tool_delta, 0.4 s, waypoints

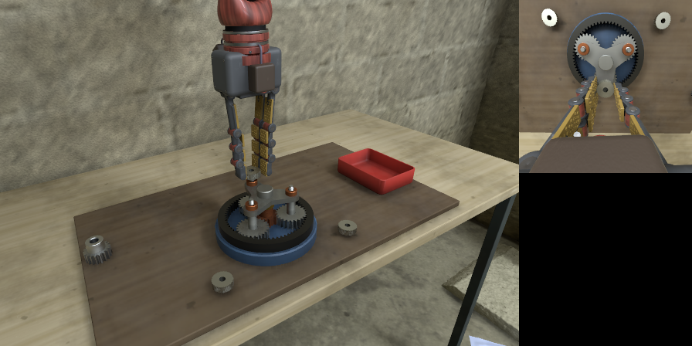R -22 242 500, -1 100 0, -83 0 -56, 27. Base. Camera 367, -2 46 89, 100 3 0

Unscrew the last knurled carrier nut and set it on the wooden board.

R499499500501500592510 B500500500
